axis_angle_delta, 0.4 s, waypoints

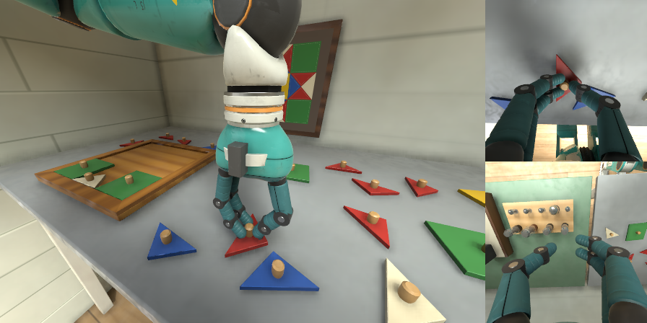R 375 -541 297, -1 0 -100, 0 100 0, 28, tips 0 -23 145, 12 22 147, -12 22 147. L 345 107 29, 0 0 -100, -2 -100 0, 5, tips 0 12 146, 12 -10 147, -12 -10 147. Base. Camera 184 41 208, 82 40 -41, 44 -90 0

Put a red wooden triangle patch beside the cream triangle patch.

right position: 0.0 0.0 0.0; gripper: 2.9; thumb: 0.0 -0.1 0.0; index: 0.0 0.0 0.0; middle: 0.0 0.0 0.0
left position: 0.1 3.2 4.7; rotation: 0.62 0.02 0.79 0.3; gripper: 0.0; thumb: 0.0 -0.5 -0.1; index: 0.0 0.2 -0.1; middle: 0.0 0.3 -0.1
base: 0.0 0.0 0.0
